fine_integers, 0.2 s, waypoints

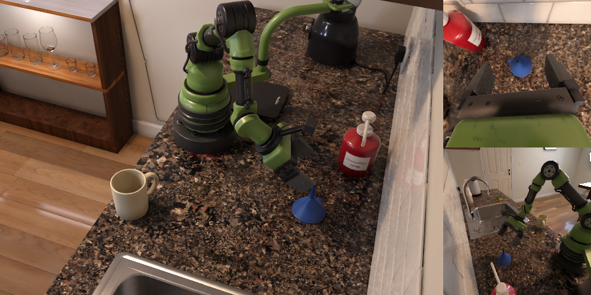R 348 84 147, 39 65 -65, 86 -52 0, 94. Camera 935 -418 884, -66 33 -68, 43 90 3
34769,8380,14690,-22040,-12441,-10091,9400

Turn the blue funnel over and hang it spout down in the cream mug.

35076,9039,10976,-20526,-12937,-10604,9400
